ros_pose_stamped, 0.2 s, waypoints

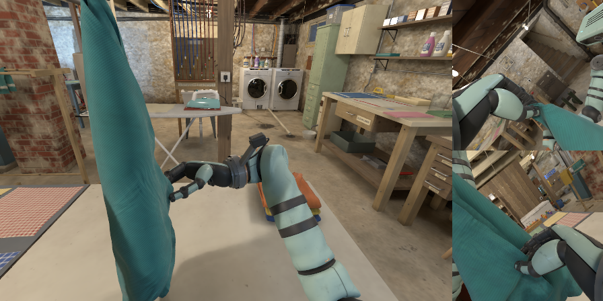R 520 70 279, -82 57 -9, 57 82 0, 12, tips 13 26 105, 18 52 105, 4 50 105. L 498 112 542, -8 -50 -86, 14 85 -50, 0, tips 15 -32 105, 19 -43 106, 5 -40 105. Base. Head -3 9. Camera 237 -4 481, 91 -5 -41, -5 -100 1
right_pose: {position: {x: 0.5195, y: 0.0702, z: 0.2793}, orientation: {x: -0.222, y: -0.703, z: -0.202, w: 0.644}}
right_gripper: {position: 0.0123}
right_thumb: {thumb_x: 0.0132, thumb_y: 0.0263, thumb_z: 0.1046}
right_index: {index_x: 0.0176, index_y: 0.0522, index_z: 0.1051}
right_middle: {middle_x: 0.0035, middle_y: 0.0501, middle_z: 0.1054}
left_pose: {position: {x: 0.4977, y: 0.1118, z: 0.5421}, orientation: {x: -0.078, y: -0.962, z: 0.260, w: 0.021}}
left_gripper: {position: 0.0000}
left_thumb: {thumb_x: 0.0147, thumb_y: -0.0317, thumb_z: 0.1052}
left_index: {index_x: 0.0192, index_y: -0.0429, index_z: 0.1058}
left_middle: {middle_x: 0.0053, middle_y: -0.0401, middle_z: 0.1051}
base: {forward: 0.0000, left: 0.0000, turn_left: 0.000}
head: {pan: -0.052, tilt: 0.151}

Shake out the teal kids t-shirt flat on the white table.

right_gripper: {position: 0.0040}
right_thumb: {thumb_x: 0.0122, thumb_y: 0.0313, thumb_z: 0.1045}
right_index: {index_x: 0.0176, index_y: 0.0482, index_z: 0.1051}
right_middle: {middle_x: 0.0035, middle_y: 0.0451, middle_z: 0.1054}
left_pose: {position: {x: 0.4977, y: 0.1116, z: 0.5423}, orientation: {x: -0.078, y: -0.962, z: 0.260, w: 0.021}}
left_thumb: {thumb_x: 0.0152, thumb_y: -0.0540, thumb_z: 0.0955}
left_index: {index_x: 0.0161, index_y: -0.0279, index_z: 0.0988}
left_middle: {middle_x: 0.0044, middle_y: -0.0331, middle_z: 0.1012}
base: {forward: 0.0001, left: -0.0001, turn_left: 0.000}
head: {pan: -0.052, tilt: 0.154}
